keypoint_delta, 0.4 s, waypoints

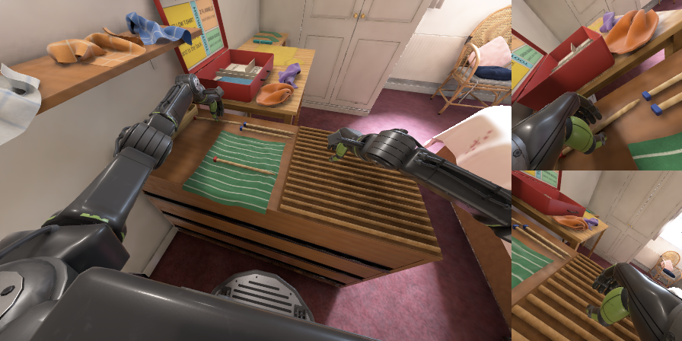R 253 396 409, -12 95 28, 20 -25 95, 30, tips 15 24 124, 21 69 125, 4 69 125, -13 70 122, -27 72 109. L -170 443 695, 8 100 5, -26 7 -96, 24, tips 15 -27 124, 22 -66 125, 4 -66 125, -13 -67 122, -27 -69 109. Base. Head 12 50. Camera 1175, 0 77 64, 100 0 0

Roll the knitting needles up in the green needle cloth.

R500500500499501496501499504t500500500i500500500m500499500r500500500l500500500 L497502507499501498500499507t500499500i500500500m500500500r500500500l500501500 B500500500 E499500
